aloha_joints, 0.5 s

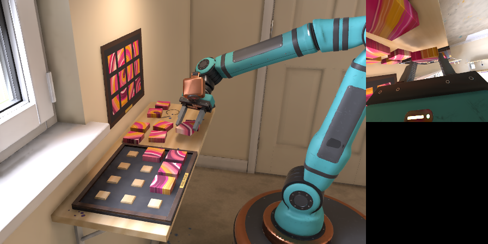R joints 25 -17 132 54 73 -108, 492 -8 894, 36 69 -63, -89 46 0, 54. Camera 495 991 1372, 1 -91 -42, -100 -1 0
[0.433, -0.301, 2.298, 0.949, 1.274, -1.883, 0.49]

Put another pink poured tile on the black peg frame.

[0.380, -0.450, 2.370, 0.995, 0.953, -1.549, 0.40]
